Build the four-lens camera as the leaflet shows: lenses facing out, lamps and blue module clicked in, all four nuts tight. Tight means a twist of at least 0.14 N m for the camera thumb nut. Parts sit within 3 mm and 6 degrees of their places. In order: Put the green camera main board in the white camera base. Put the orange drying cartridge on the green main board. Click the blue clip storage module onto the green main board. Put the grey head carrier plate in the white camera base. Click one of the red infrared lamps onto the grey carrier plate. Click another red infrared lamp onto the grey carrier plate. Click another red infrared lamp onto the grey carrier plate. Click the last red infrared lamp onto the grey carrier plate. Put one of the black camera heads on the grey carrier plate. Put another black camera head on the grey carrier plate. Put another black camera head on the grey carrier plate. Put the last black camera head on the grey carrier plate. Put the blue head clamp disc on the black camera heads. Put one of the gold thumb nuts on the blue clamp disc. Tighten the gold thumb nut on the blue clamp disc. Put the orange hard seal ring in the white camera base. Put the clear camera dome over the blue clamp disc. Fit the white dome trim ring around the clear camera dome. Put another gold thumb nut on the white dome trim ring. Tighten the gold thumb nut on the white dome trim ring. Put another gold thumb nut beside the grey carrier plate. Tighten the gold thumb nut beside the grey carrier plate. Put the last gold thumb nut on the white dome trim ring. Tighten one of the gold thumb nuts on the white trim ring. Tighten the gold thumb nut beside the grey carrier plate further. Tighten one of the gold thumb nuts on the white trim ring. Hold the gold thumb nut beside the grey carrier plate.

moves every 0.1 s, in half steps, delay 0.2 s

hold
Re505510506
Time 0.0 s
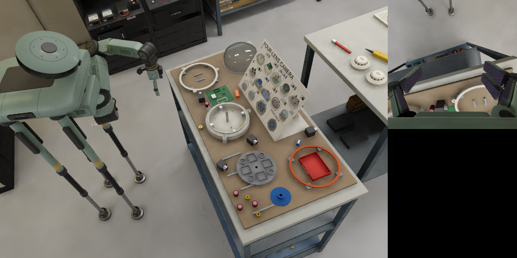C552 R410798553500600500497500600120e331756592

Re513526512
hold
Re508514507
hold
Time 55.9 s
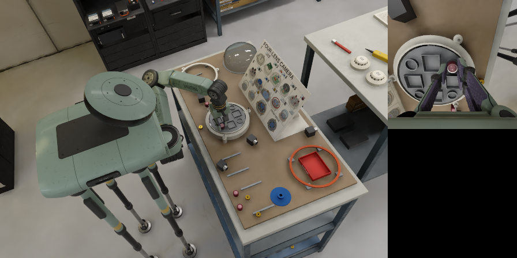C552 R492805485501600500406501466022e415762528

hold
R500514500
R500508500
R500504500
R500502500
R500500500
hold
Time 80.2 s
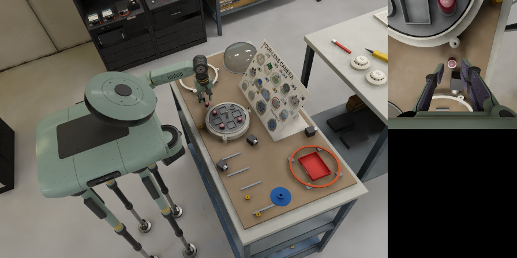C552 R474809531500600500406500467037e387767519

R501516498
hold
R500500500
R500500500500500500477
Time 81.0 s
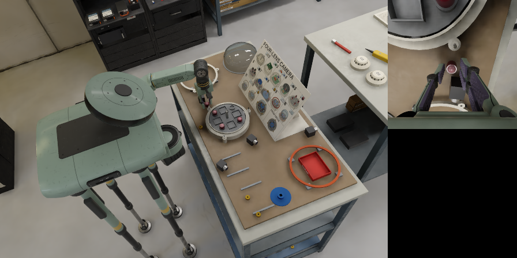C552 R474815531500600500406500466031e386770519

hold
hold
hold
R500500500500500500490
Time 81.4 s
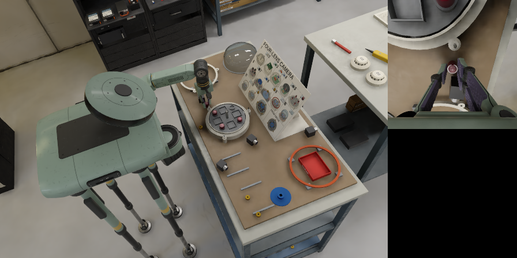C552 R474815531500600500406500466022e386770519

hold
hold
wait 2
R502480501
R505458497
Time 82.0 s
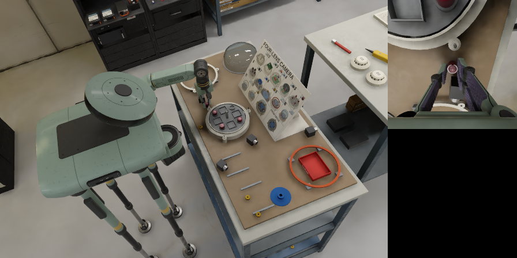C552 R474815531500600500406500466022e386770519

R520436489
R539424482
R561438470
R581458460
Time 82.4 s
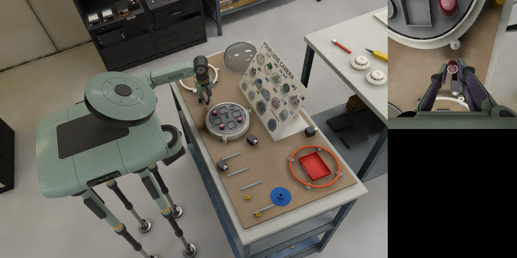C552 R475807530500600500406500466022e388766519

R591480454
R595490454e587466516
R586502457
R573512466
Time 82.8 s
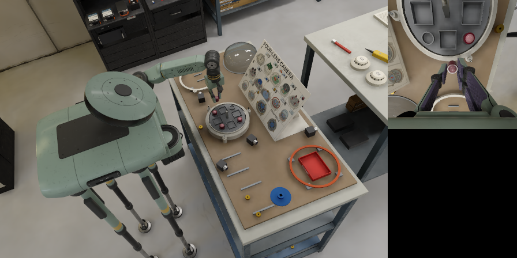C552 R491797523499600500406499466022e404757523

R546522478
R522524490
R506516495
hold
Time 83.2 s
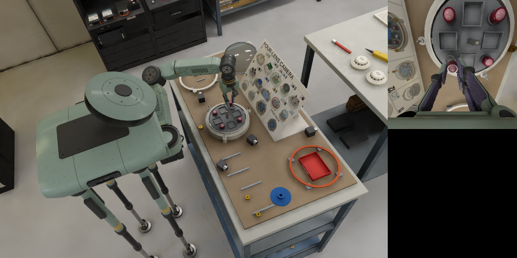C552 R506799515499600500406499467022e418754525

hold
R499500502
hold
hold
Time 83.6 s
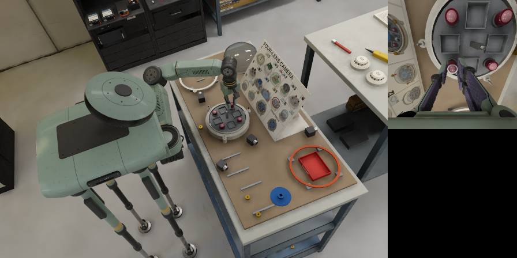C552 R507801515500600500406500466022e418755526

R500502500
R502506501
R504508501
R502510501
R500510500
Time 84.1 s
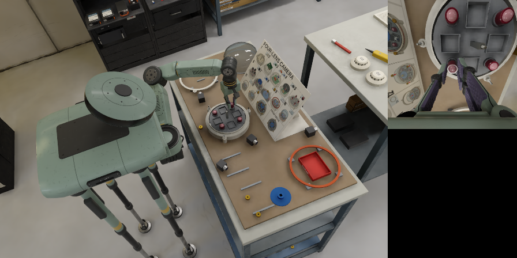C552 R507802515500600500406500466022e418755526

R500510500
R500510500
R500510500
R500508500
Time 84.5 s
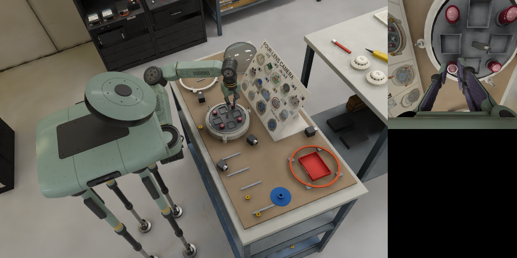C552 R507804515500600500406500466022e419756526

R500500500
hold
hold
hold
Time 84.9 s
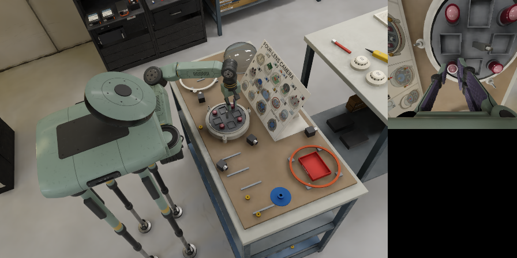C552 R507805515500600500406500467022e418756526

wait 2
R502504501
R502508501
R500512500
R500516500
R500518500499500502500
R500518500
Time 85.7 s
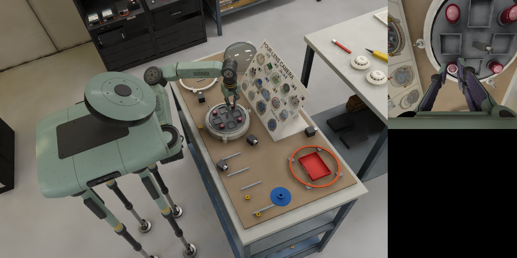C552 R507805515500600500406500466022e419756526

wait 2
R500514500
R500508500
R500504500
R500500500
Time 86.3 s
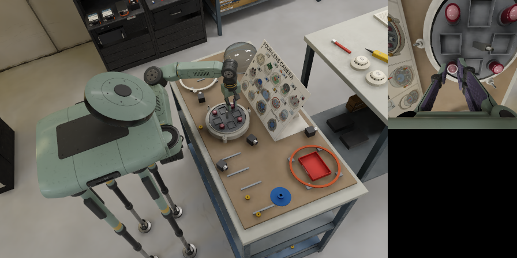C552 R507805515500600500406499466022e419757526

hold
hold
R500500500500500500510
R500500500500500500509
hold
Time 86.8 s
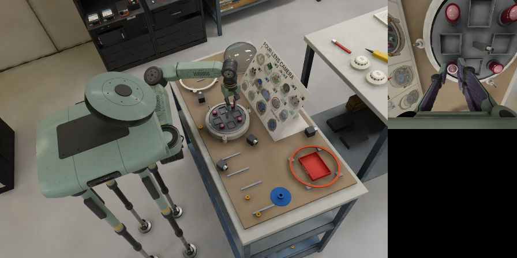C552 R507805515500600500406499466022e419757526

hold
R498490501
R492470506
R471464520500504500505
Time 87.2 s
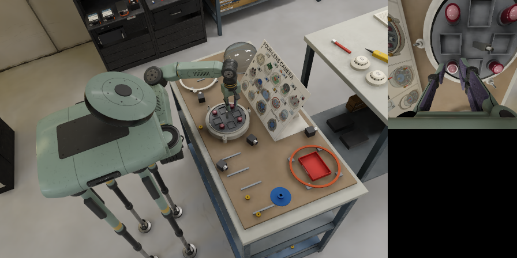C552 R507805515500600500406499466031e419757526

R437474542500508500500
R414490558500508500509
R406502563500510500500
R406508563500510500504
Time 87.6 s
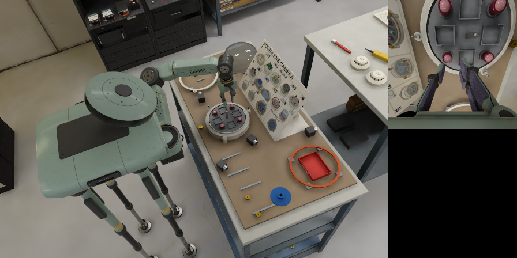C552 R501799519500600500405500469035e413756525

R406510562500510500500e420524474
R409510560501510502504e426510467
R414510556501508502500e435506466
R437514542500506500500e452502471
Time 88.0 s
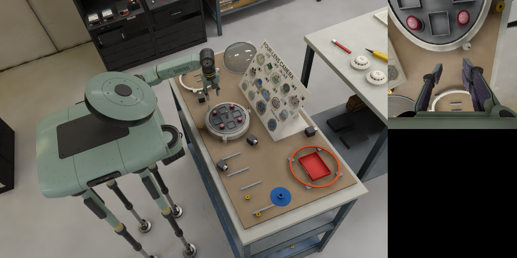C552 R478800535501600500403500477045e390763519

R463520526500504500500
R484518510
R495512503
hold
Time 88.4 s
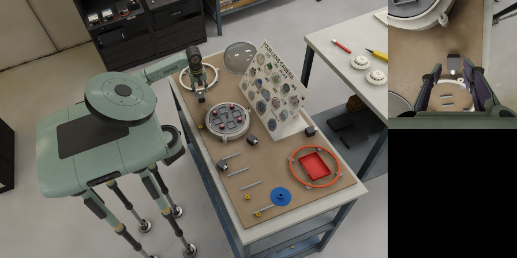C552 R467803542501600500402501481047e383764515

hold
hold
R502514501
R500530500
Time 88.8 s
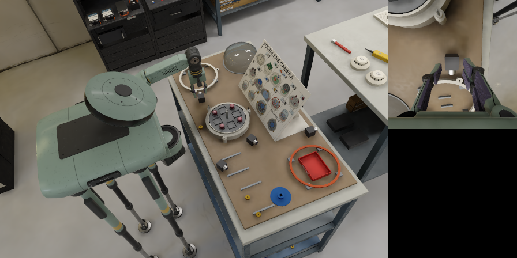C552 R466804542500600500402500481047e383765515

R500536500
R500532500
R501518498
hold
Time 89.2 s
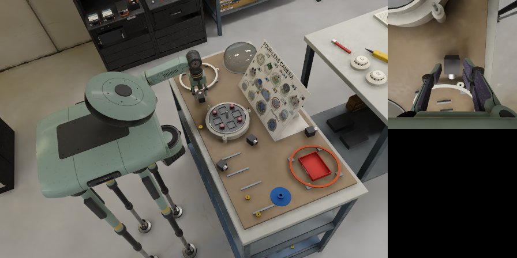C552 R466810542500600500402500481047e382767516

hold
R500500500500500500477
hold
hold
hold
